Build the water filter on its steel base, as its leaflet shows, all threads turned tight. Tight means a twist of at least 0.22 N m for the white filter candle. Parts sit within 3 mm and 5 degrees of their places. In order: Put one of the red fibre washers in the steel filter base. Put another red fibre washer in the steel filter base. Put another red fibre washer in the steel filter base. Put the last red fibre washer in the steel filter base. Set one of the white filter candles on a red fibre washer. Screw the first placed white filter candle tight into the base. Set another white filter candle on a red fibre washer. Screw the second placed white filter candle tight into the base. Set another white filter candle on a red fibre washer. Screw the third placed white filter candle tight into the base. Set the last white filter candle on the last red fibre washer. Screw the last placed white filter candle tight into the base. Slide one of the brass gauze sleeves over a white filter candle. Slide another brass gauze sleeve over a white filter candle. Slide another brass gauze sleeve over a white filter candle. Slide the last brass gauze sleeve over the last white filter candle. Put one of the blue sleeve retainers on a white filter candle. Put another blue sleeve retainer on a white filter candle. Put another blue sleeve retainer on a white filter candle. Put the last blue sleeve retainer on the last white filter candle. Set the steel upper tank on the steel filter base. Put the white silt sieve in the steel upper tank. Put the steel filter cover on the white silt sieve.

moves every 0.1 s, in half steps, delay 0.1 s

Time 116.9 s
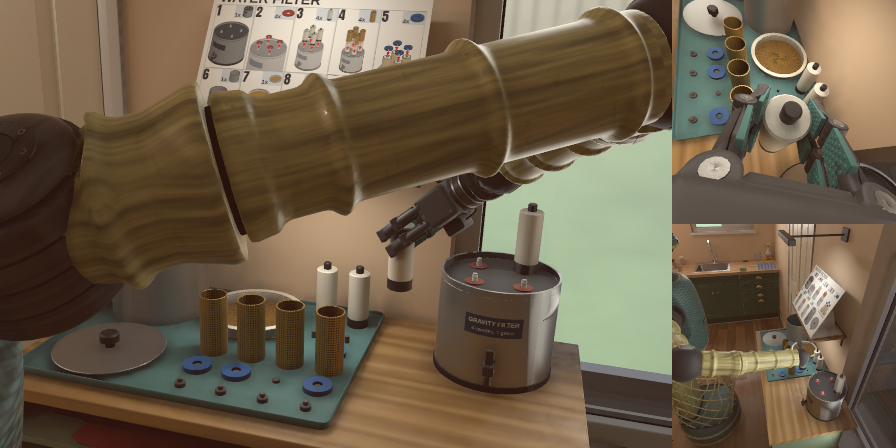C517 R533582529444567550566500575042e569501388

R587442493498526499500
R594454505500530500500
R602470518500534500500
R604480527500534500500e497490501
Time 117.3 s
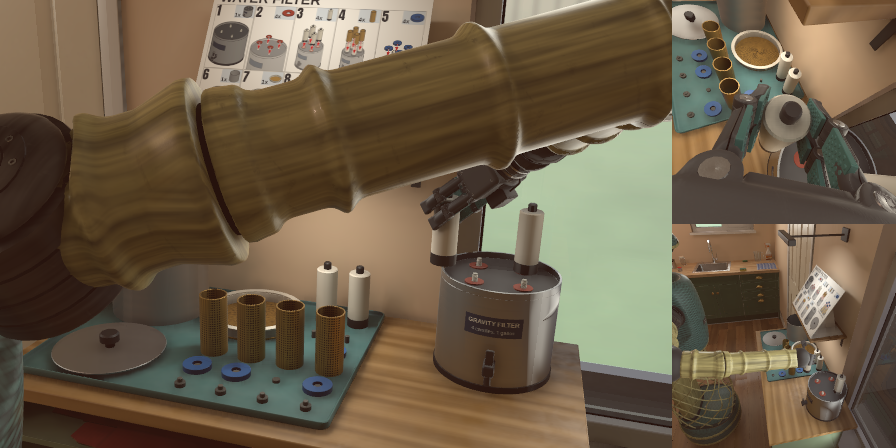C517 R553572530456567560581500559042e568497381

R602488531501528498500e499498513
R595496528501522498500e498502519
R570502521501516498500e499506517
R540508514
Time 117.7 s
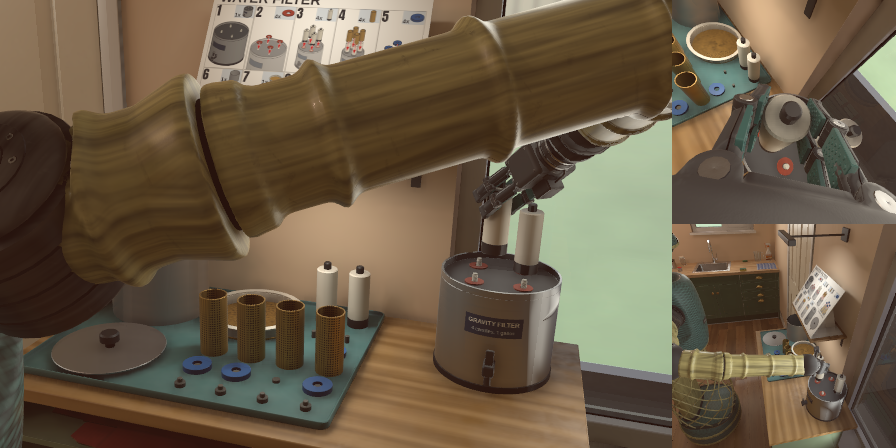C517 R573571536467567566589500545042e568498384

R517506506500504500500
R504500502500502500500
hold
hold
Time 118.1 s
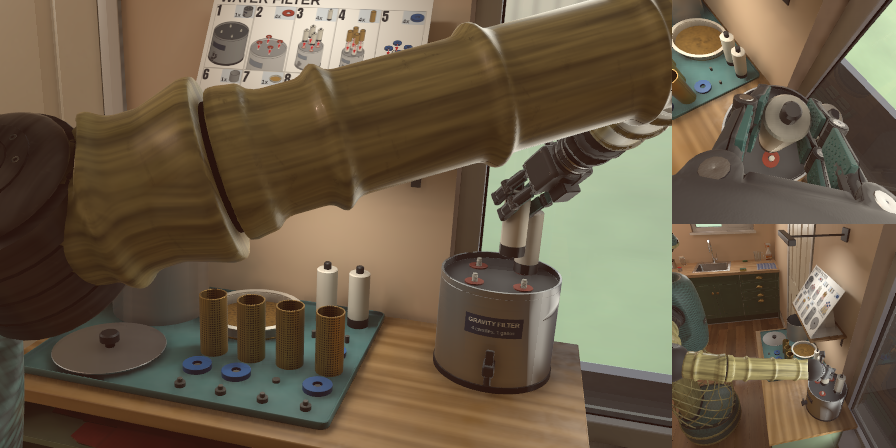C517 R575572536468567567590500544042e568498385

hold
hold
R492500512
R487502525
R482506536
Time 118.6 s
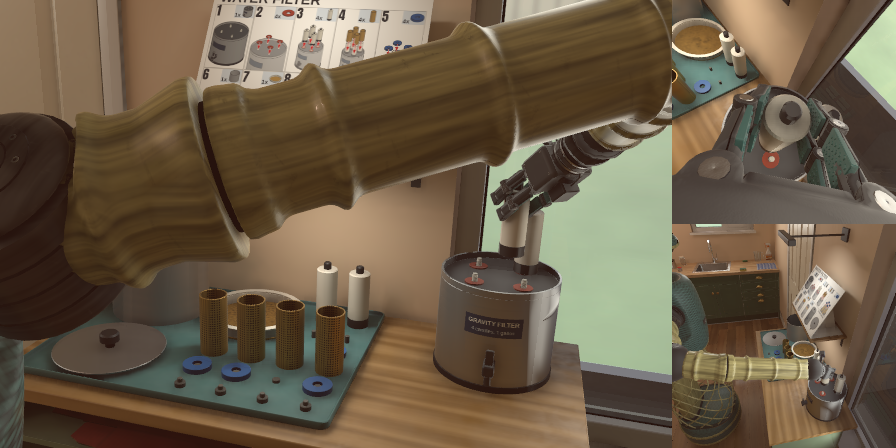C517 R574572538468567567590500544042e568498388

R482510540
R482508540
R481510537
R481510537
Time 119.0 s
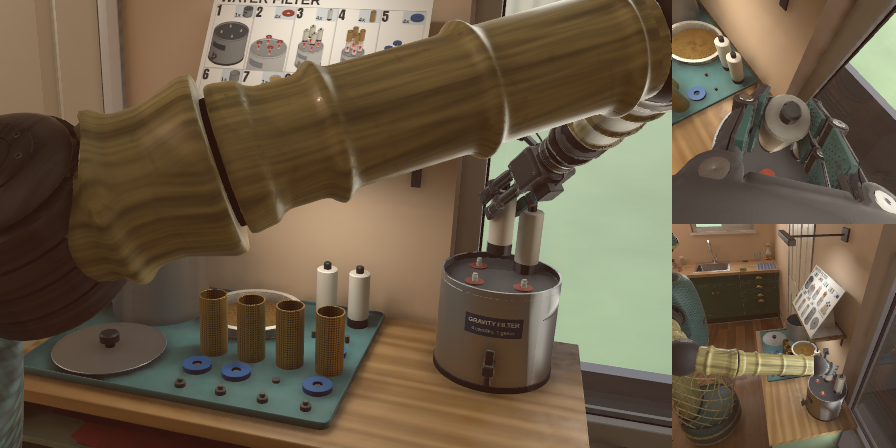C517 R570575548468567567590500544042e566498397

R481514537
R484516536
R485520533
R488524521
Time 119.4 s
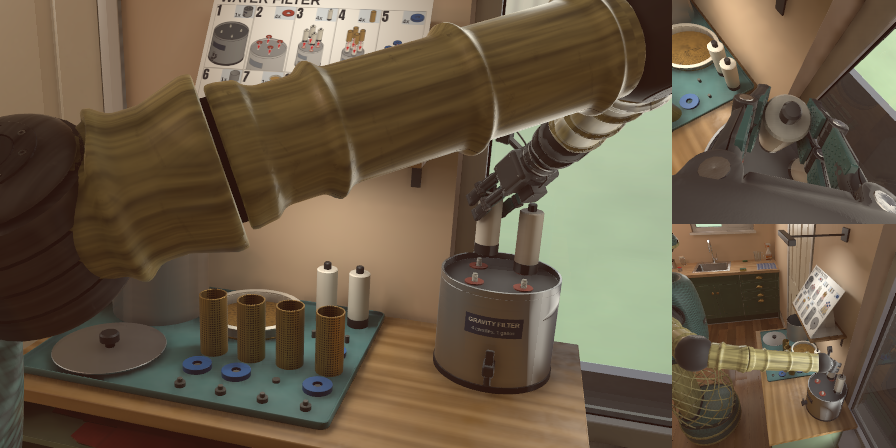C517 R567579555468567567590500544042e564500406

R493528510e503524512
R497522503e505522502
R500514500e503512503
R499506497
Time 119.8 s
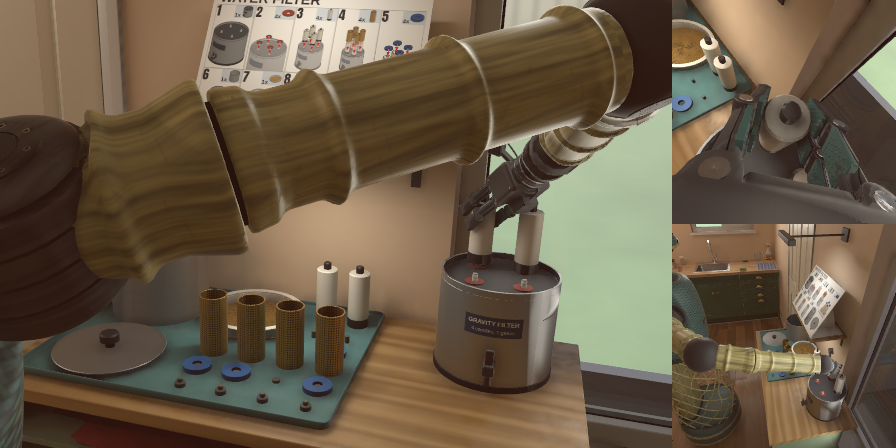C517 R566584558468567567590500544042e564504408

hold
hold
Re503508497
Re509524489
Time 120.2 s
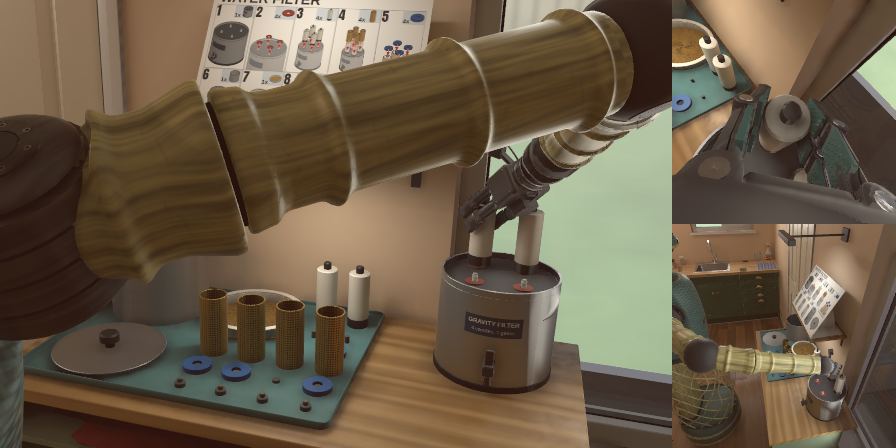C517 R566585558468567567590500544042e564505408

Re514536484
Re515540482
Re514542484
Re513544486
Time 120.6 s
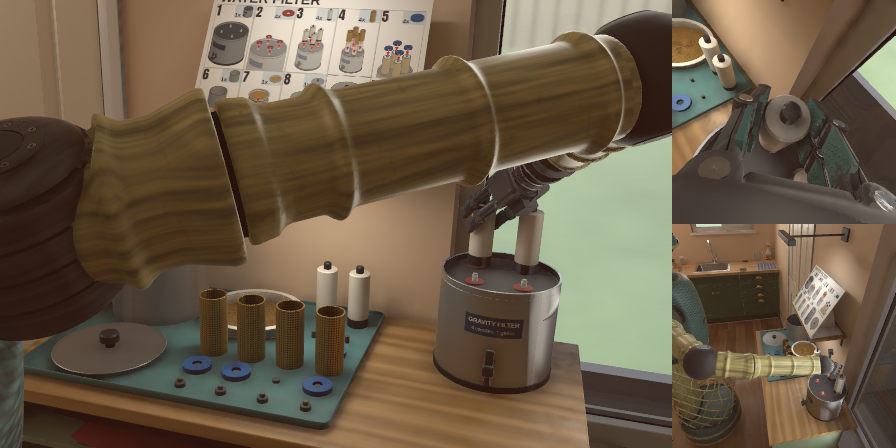C517 R566585558468567567590500544042e567512404

Re511542485
Re510542487
R499502497e510546487
Re508544486
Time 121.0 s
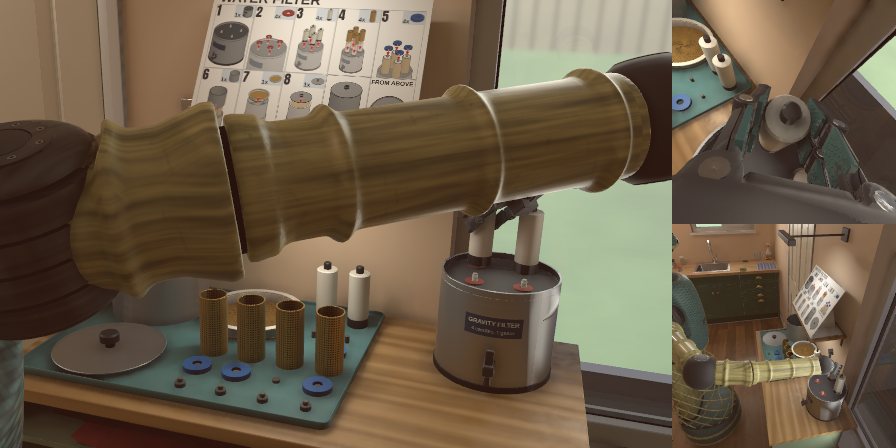C517 R566585558468567567590500544042e569521402

hold
hold
hold
R498498499
hold
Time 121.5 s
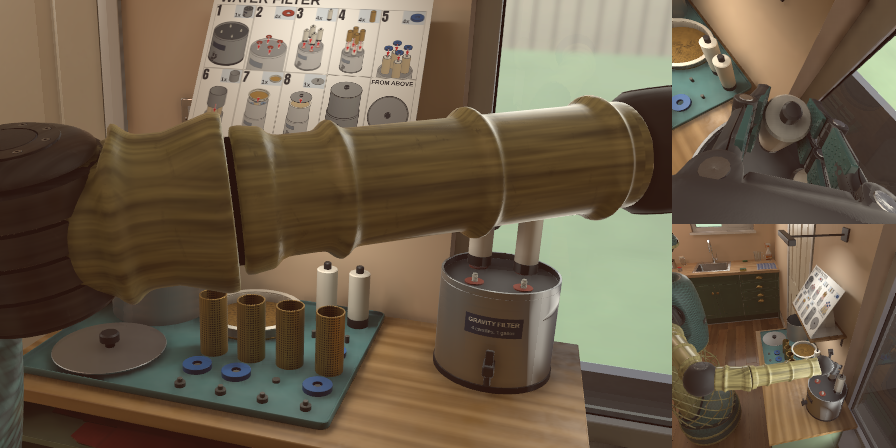C517 R566585558468567567590500544042e570524401

hold
hold
R498498499
hold
hold
hold
R498498499500500500511
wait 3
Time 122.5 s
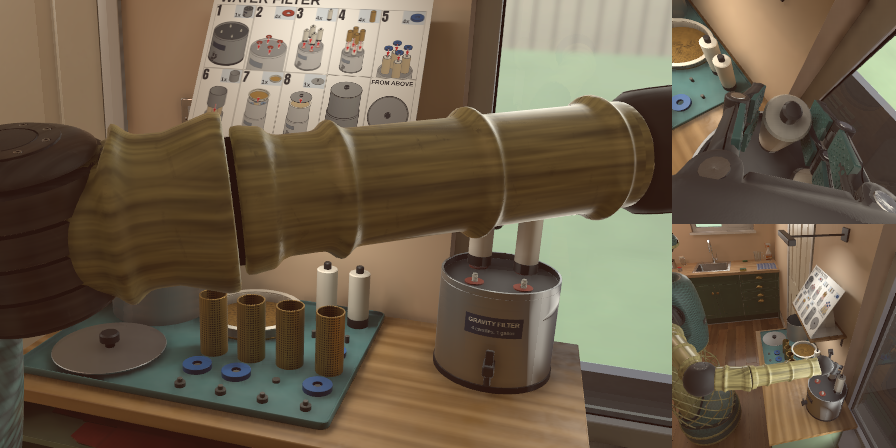C517 R566585558468567567590500544053e570524401

R497500501495498498500
R498502499477486487500
R497500497461468476500
R496498498454446466500
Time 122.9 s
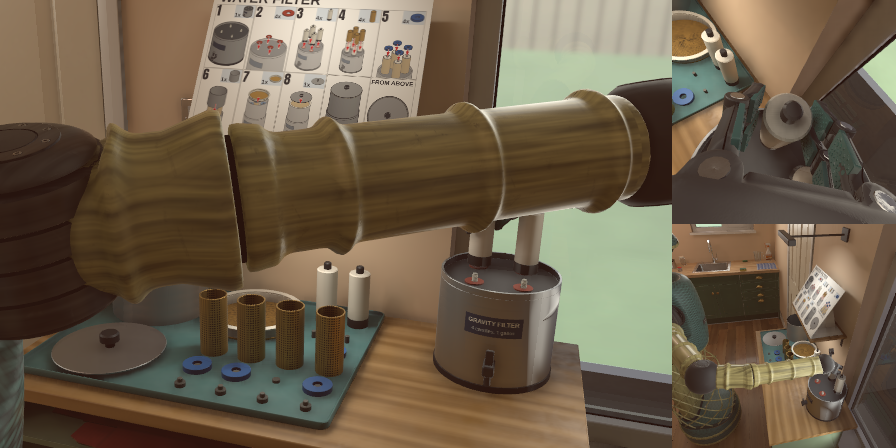C517 R566585557467576557586499551053e566519410

R496496498456428461500e441470625
R496494498465418460500
R500498496475412462500
R502496496485408465500e454488572
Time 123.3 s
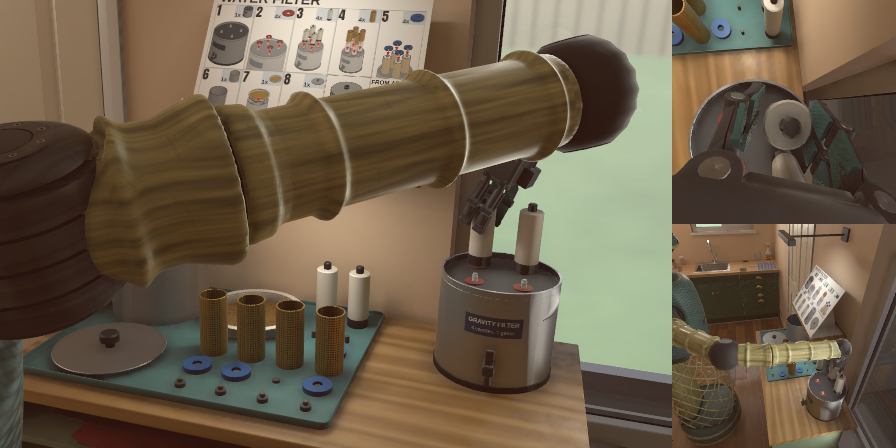C517 R566585557473595516546499589053e555513433

R498496499492406468500
R498498499497404472500e478492530
R500498500501402478500
R500500500505402485500
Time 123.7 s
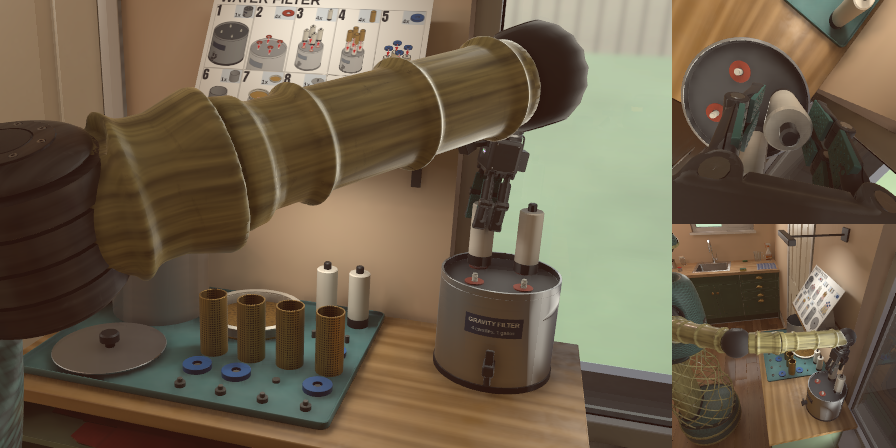C517 R567584556491600498476499597053e550512440

R500498500506402487500e505500494
R501498498506402492500
R500498500504406495500
R498498499503418497500e507504494
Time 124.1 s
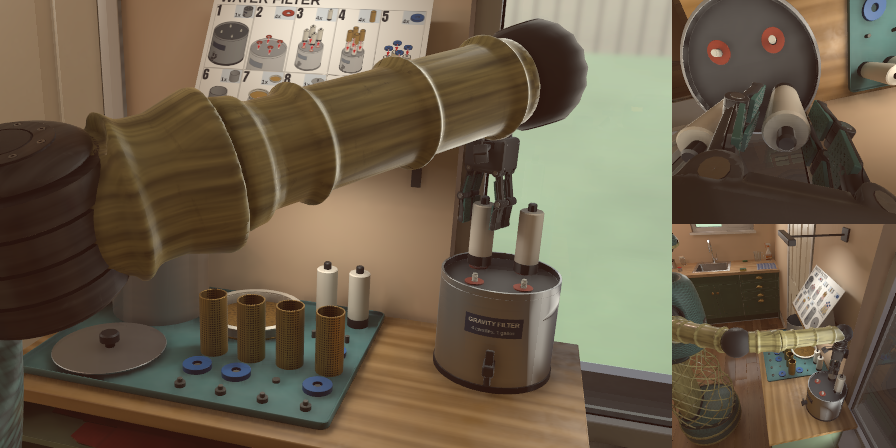C517 R567584556500600499416500555053e551512438

R497498501503434499500
R498500499500464500500
hold
hold
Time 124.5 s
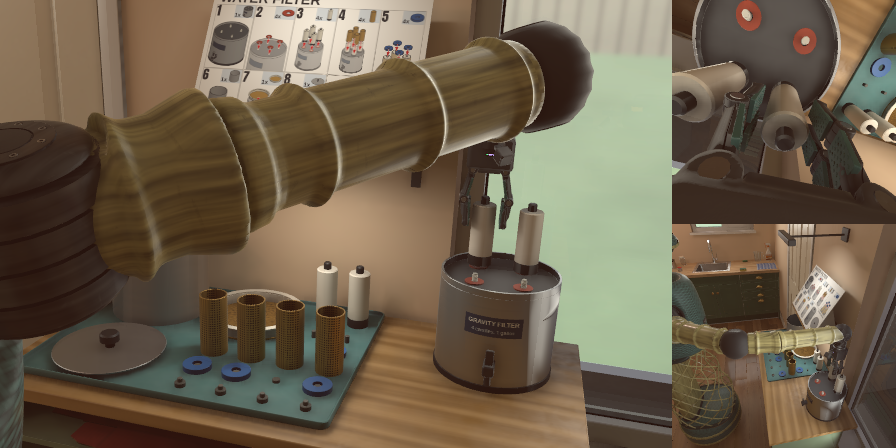C517 R567584556500600500402500518053e551512437

hold
R498496504
R498494505500500500486
hold
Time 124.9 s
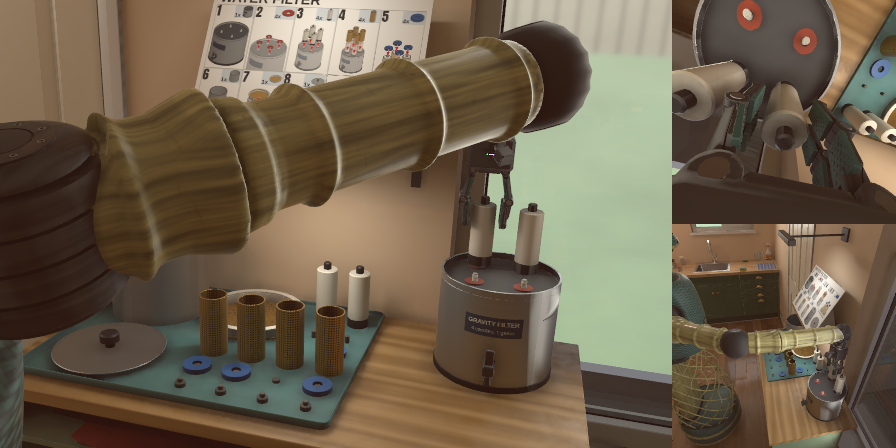C517 R567584557500600500402500518050e551512438

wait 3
R500498500500500500497
hold
hold
R500498500500526500500
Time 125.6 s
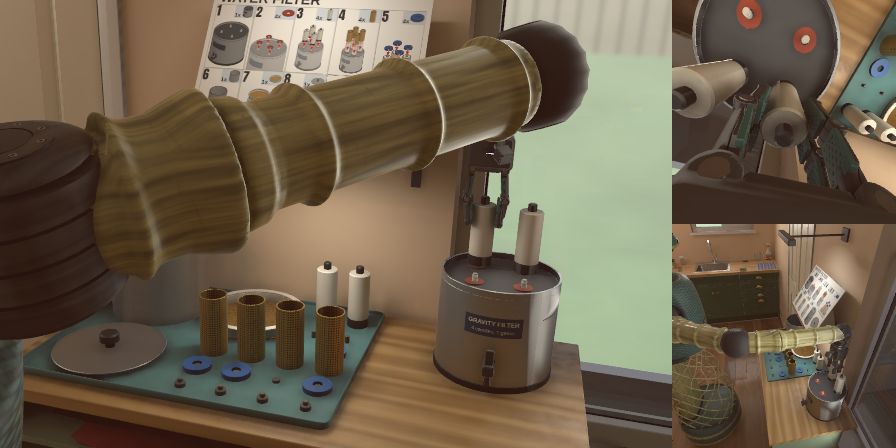C517 R567584557500600500402500521041e551512438

R500498500500556500500e500500500
R498498499500578500500
R498498499500594500500e497490501
R498498499500600500500
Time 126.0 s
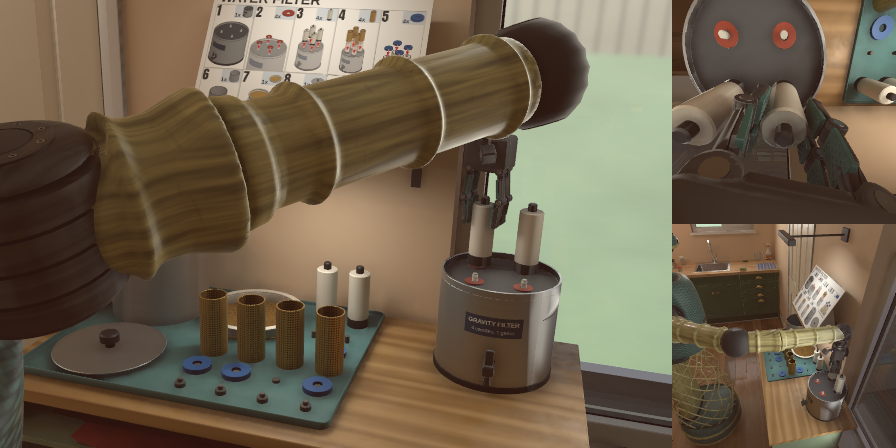C517 R567584557500600500433500574041e550511438

R497498501500602500500e496490505
R497498501500602500500
R498498499500600500500e497488503
R500498500500600500500e497490503
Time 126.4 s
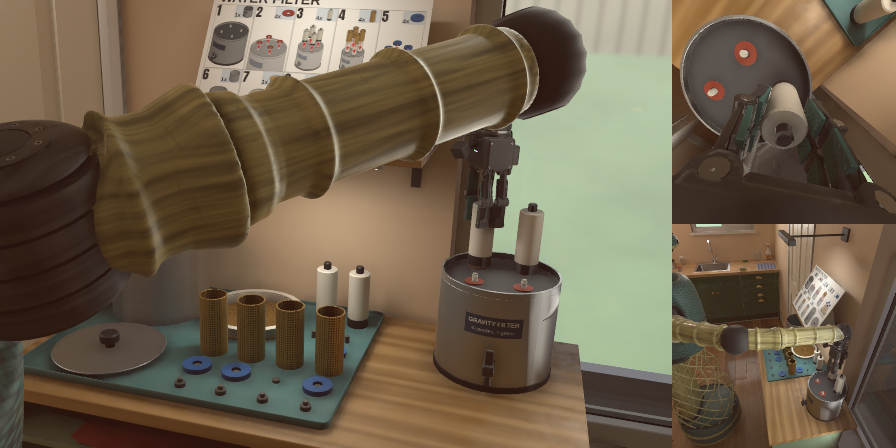C517 R567584557500600500494500600041e549508439

R500498500500602500500e497492503
R497498501500602500500
R497498501498602499500e492486503
R497498501498602499500
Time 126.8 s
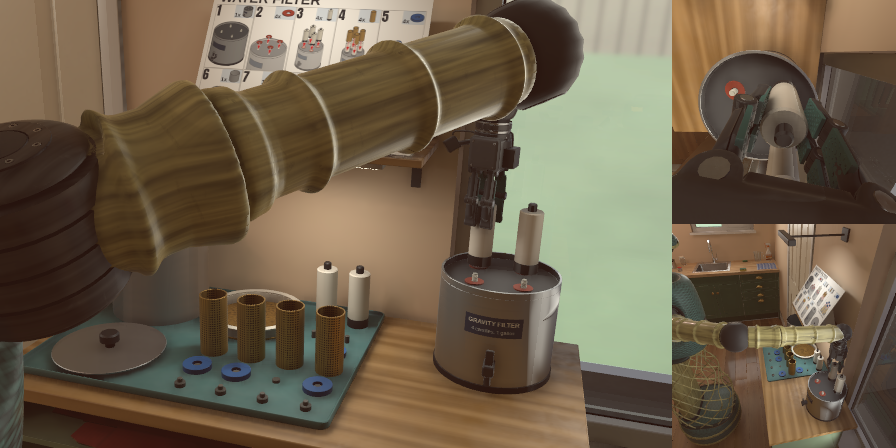C517 R567584557500600500573500568041e548506439

R497498501500598500500e494488504
R497496501500574500500
R497496501500550500500
R497496501500526500500
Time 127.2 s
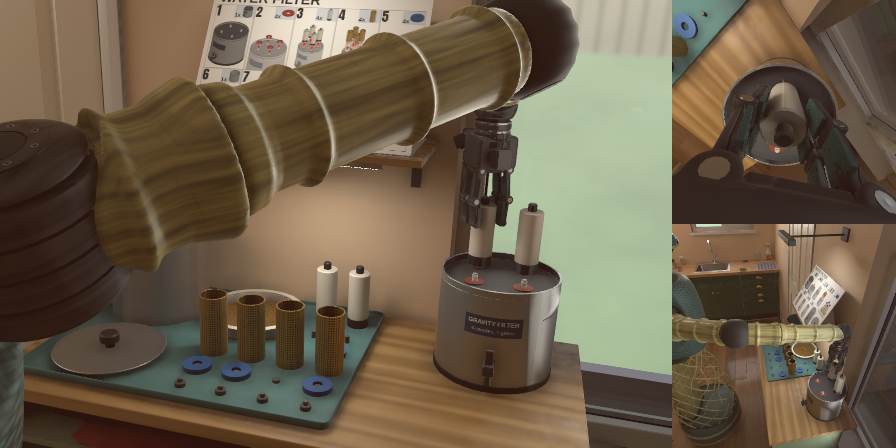C517 R567584557500600500597500524041e547503440

hold
hold
R497496501500498500511
hold
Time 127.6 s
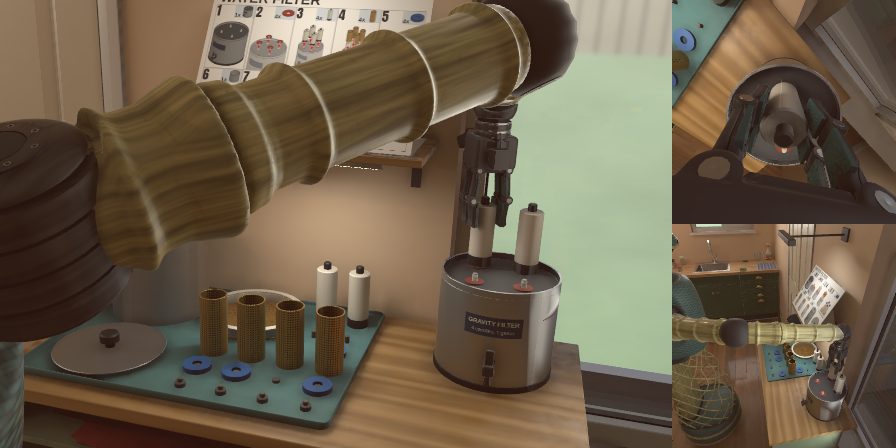C517 R567584557500600500597499523051e547503440

hold
hold
R501500498500494500500
R501500498500466500500e506510496
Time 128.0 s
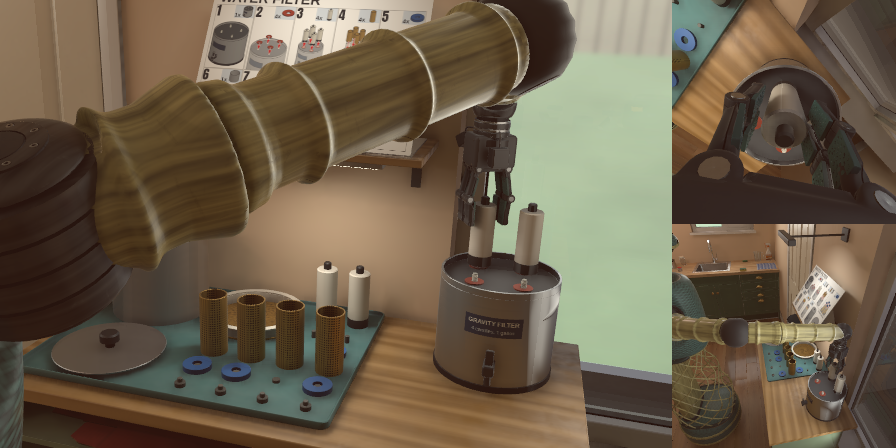C517 R567584557500600500597500525053e547503440

R498500499500434500500
R498500499500414500500e508516497
R497498501500402500500
R500498500500398500500e505514498
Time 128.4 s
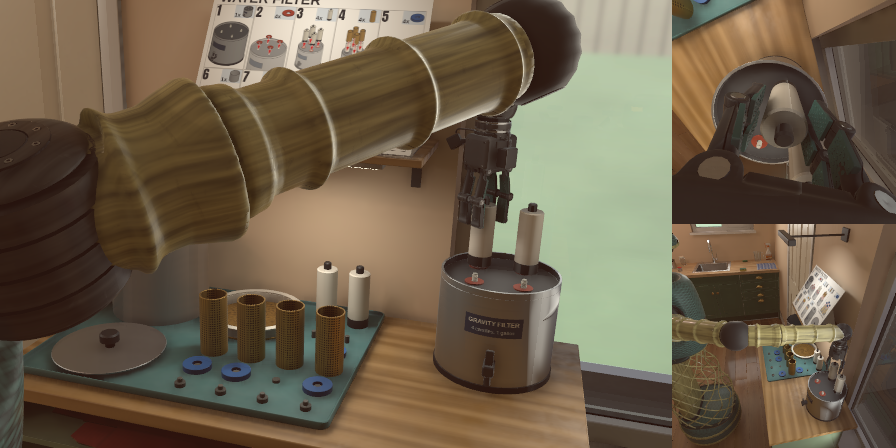C517 R567584557500600500557500582053e548506439

R500500500500396500500
R498500499500396500500e506516496
R498498499500398500500
R498500499500398500500
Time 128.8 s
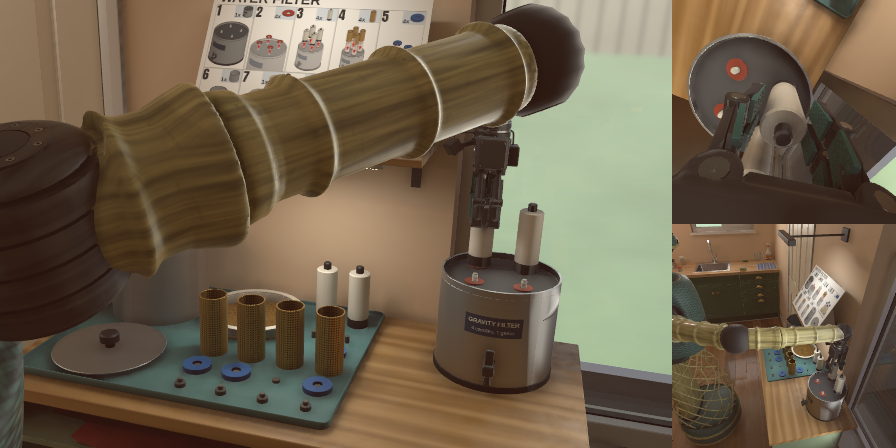C517 R567584557500600500481500598053e550509439

R500498500500396500500e505514498
R498498499500396500500
R498500499500398500500e505514498
R497498501500398500500
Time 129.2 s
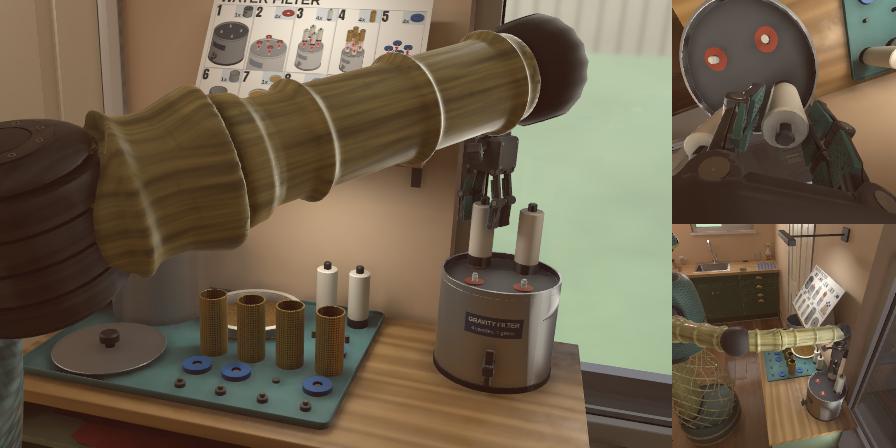C517 R567584557500600500417500556053e551511438

R497500501500398500500
R497500501500396500500e502510495
R498498499500396500500
R501498498500398500500e504510495
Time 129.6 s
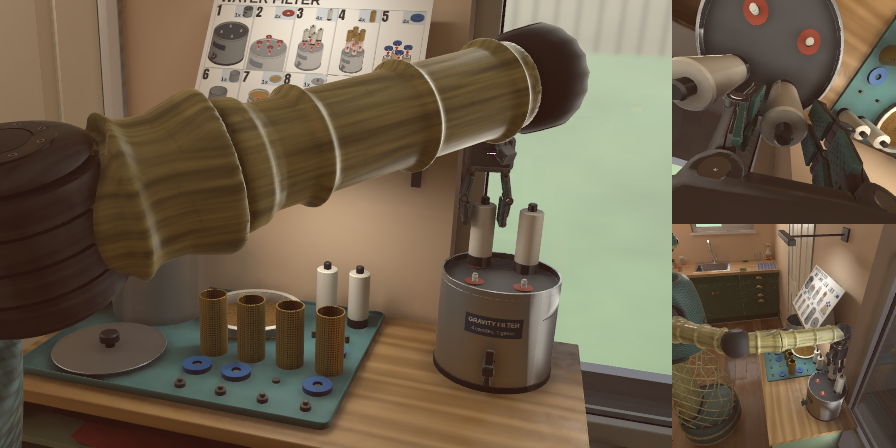C517 R567584557501600500402500480053e551513438

R500498500502398501500
R498500499502396501500e506514496
R497500501501398498500
R498500499501400498500e504512500
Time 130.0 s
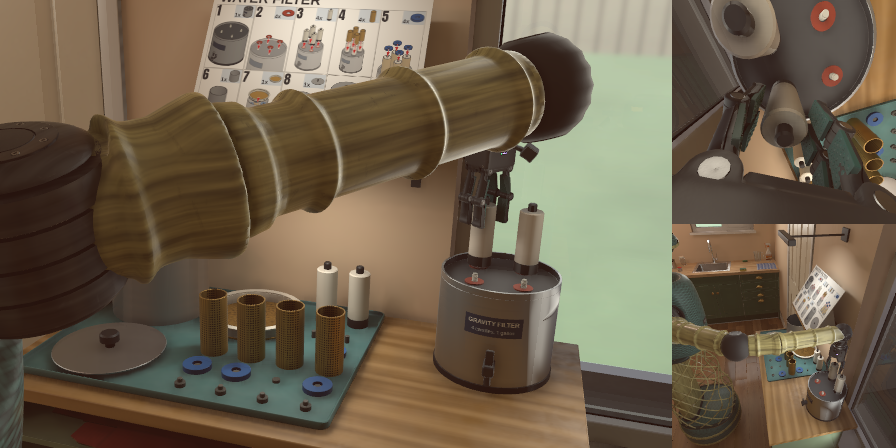C517 R567584557501600500437501422053e552515437

R498498499500400500500
R498498499500402500500
R497498501500402500500e501510503
R497498501500402500500
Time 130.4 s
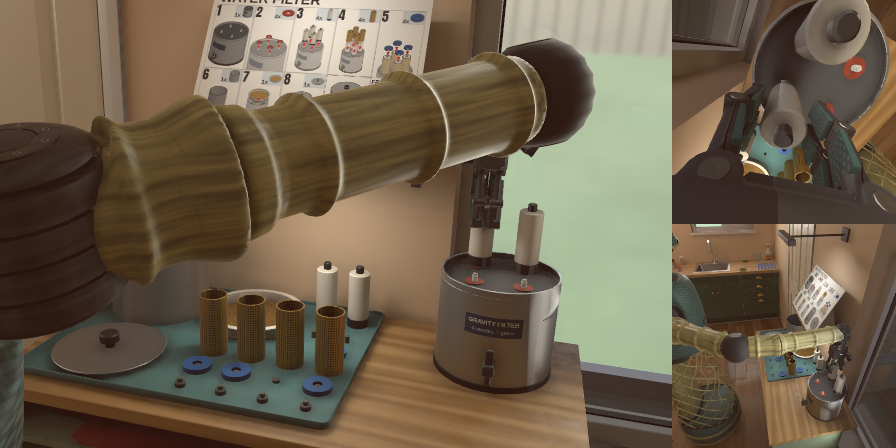C517 R567584557500600500508500400053e552517437

R500500500500402500500
R500500500500402500500e501506498
R498500499500402500500
R498500499500410500500e503512499
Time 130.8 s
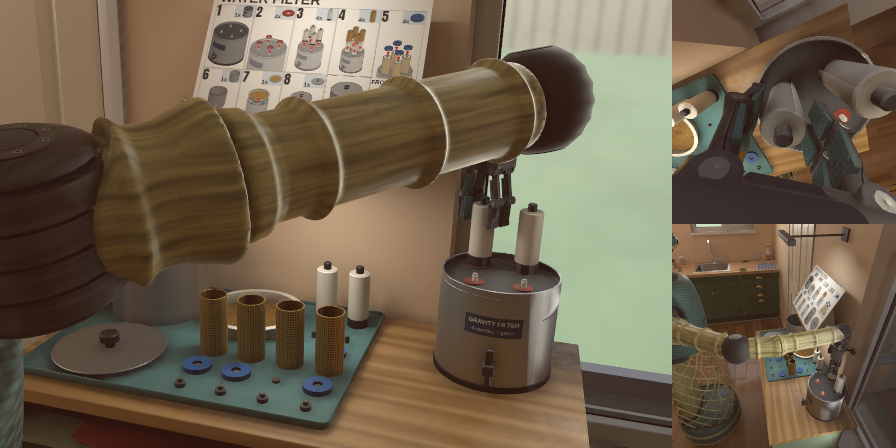C517 R567584557500600500579500439053e553519437

R497496501502434501500
R498498499500460500486
R498498499500482500500
hold
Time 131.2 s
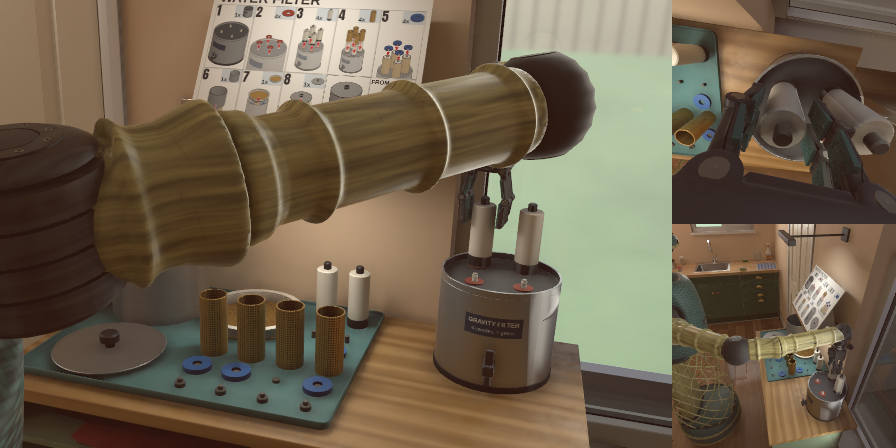C517 R567584557500600500593500462041e553520437

hold
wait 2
R500498500500528500500
R500500500500556500500
R500500500500578500500e500498500
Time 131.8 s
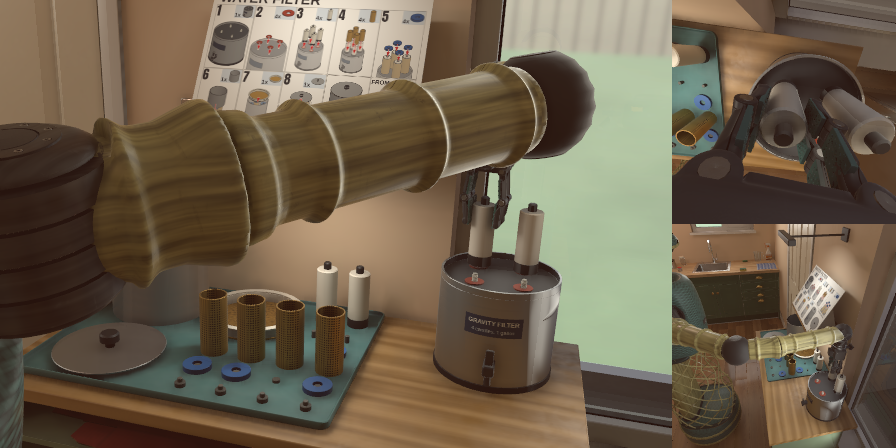C517 R567584557500600500583500444041e553519437

R500500500500594500500
R500500500500600500500e499494502
R500500500500600500500
R500500500498600499500e497496501
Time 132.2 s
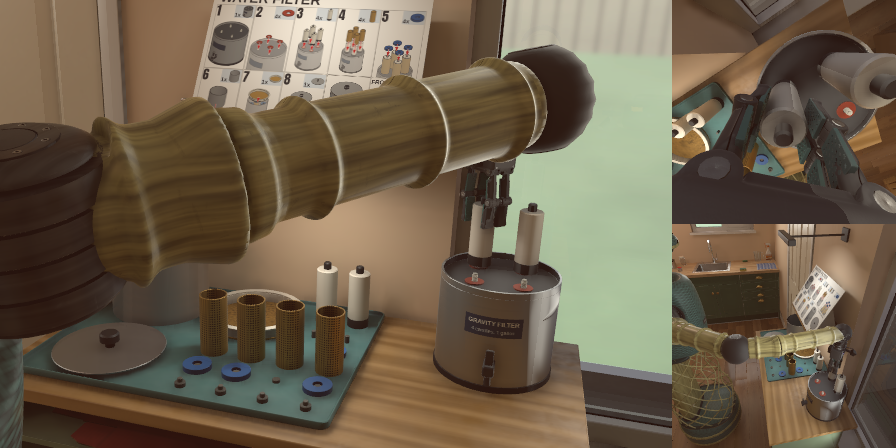C517 R567584557500600501523501403041e553517437

R500498500498600499500
R500498500500602500500e499494502
R500498500498602499500
R500498500498600499500
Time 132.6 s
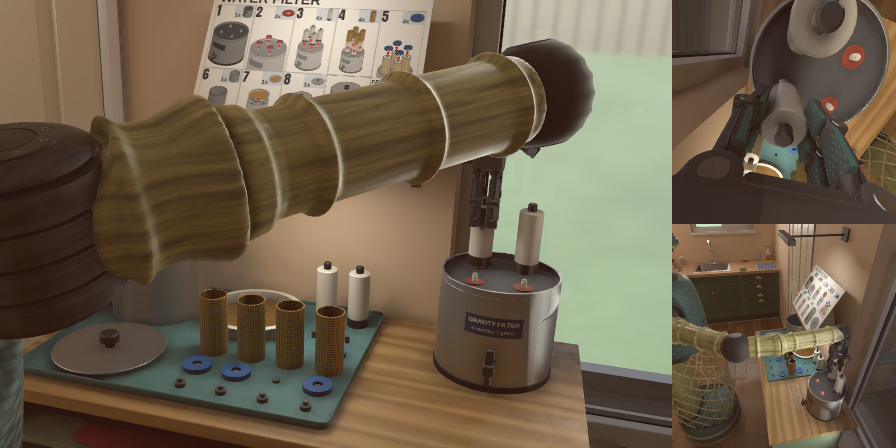C517 R567584557500600501457501410041e552516437

R500498500500600500500e498490499
R500498500500600500500
R500498500498600499500e496494505
R500498500498600499500
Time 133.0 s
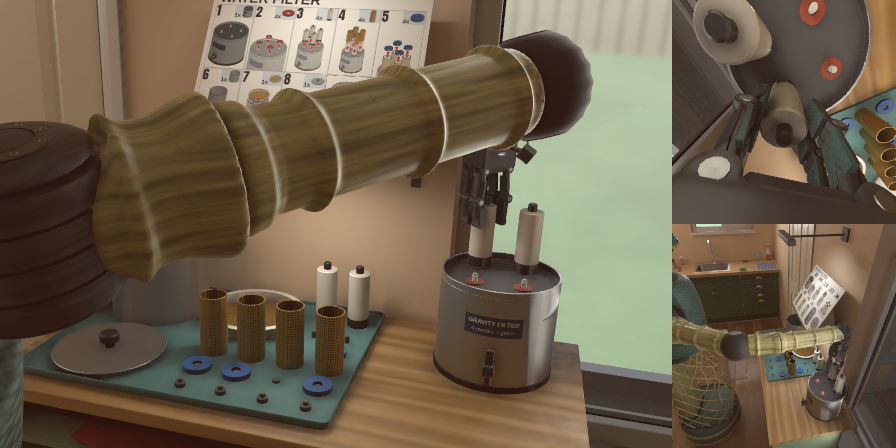C517 R567584557500600501407500464041e551514438

R500498500500600500500e497492501
R500498500500600500500
R500498500500602500500e497492501
R498498499500602500500
